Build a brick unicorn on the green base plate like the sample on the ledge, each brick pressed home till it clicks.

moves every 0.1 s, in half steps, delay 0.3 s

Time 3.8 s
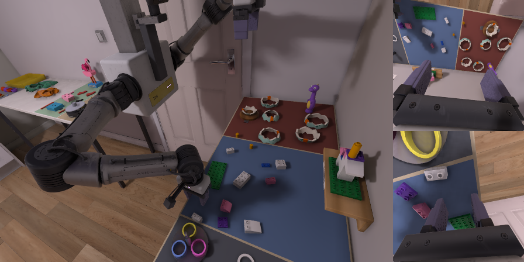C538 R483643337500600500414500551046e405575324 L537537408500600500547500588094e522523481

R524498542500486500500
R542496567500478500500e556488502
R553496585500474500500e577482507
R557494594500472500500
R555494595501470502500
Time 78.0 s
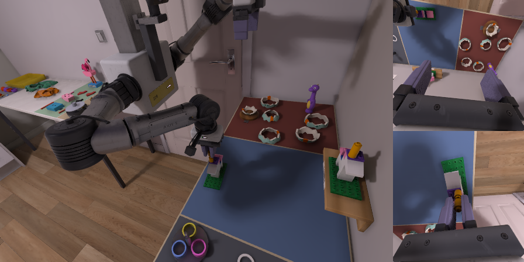C538 R497619363500600500406500534014e425562327 L537537408500600500547500588094e522523481

R503508501503500501500
hold
R500504500
hold
R500504500
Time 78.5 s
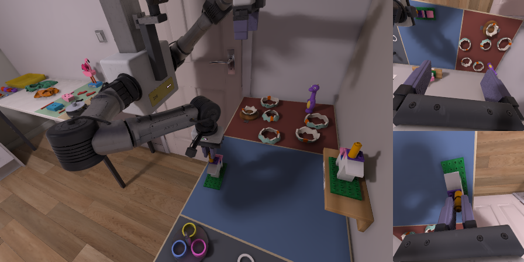C538 R498620364500600501406499534014e426562327 L537537408500600500547500588094e522523481

R500506500
R500508500
R498512501
R498518501
R498516501
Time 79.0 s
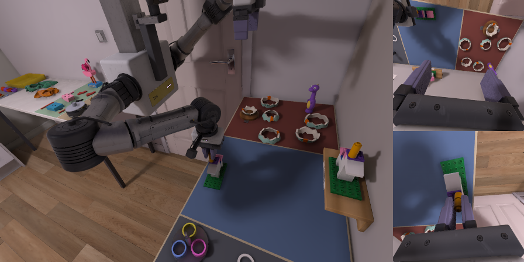C538 R498621364500600501406499534014e426563327 L537537408500600500547500588094e522523481

hold
hold
R498508501500500500514
R500502500
hold
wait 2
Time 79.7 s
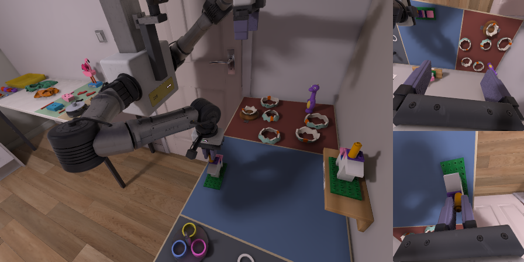C538 R498622364500600501406500534018e426563327 L537537408500600500547500588094e522524481

R500498500
hold
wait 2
R500480500500500500540
R497456499500500500540
R488434492500500500540
